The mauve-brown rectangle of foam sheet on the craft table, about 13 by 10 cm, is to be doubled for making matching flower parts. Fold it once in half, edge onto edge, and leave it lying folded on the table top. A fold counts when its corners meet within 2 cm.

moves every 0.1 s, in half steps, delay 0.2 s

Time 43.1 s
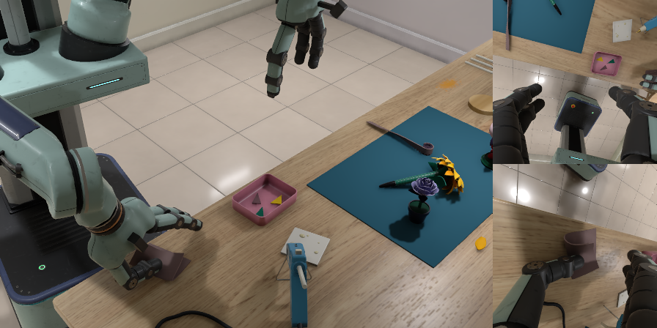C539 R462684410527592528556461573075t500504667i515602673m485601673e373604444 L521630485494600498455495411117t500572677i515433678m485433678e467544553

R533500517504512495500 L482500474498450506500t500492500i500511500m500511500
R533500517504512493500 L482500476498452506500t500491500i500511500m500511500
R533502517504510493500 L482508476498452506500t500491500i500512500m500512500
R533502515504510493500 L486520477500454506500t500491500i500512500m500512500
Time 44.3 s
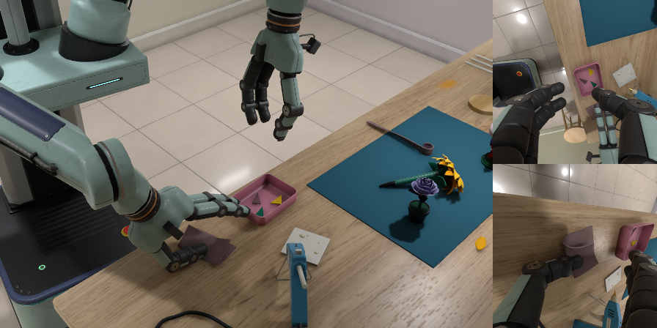C539 R480684420543586527564450558077t500503668i515603672m485603672e376606445 L509649470489598487556495417043t500540677i515474678m485474678e463548542

R507502504 L490540491499478502500t500488500
R505500504501500498500 L493528494499484502500t500493500
L497516495t500494500
Lt500497499i500502499m500502499
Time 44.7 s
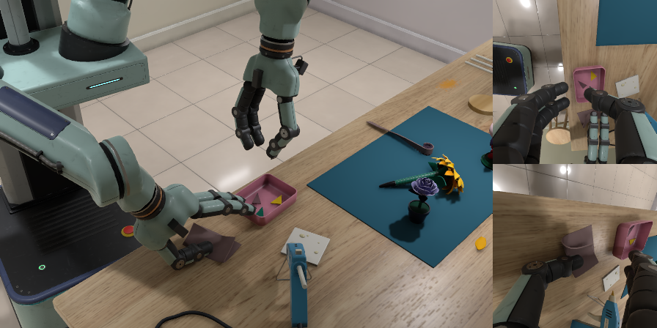C539 R482684421544586527565449557077t500503668i515603672m485603672e376606446 L508659467489598484571496430024t500526677i515480678m485480678e462550537

Lt500497500i500500499m500500499
Lt500498500
Ri500508495m500508496 Lt500499500i500499500m500499500
Ri500517489m500517489
Ri500516489m500516489
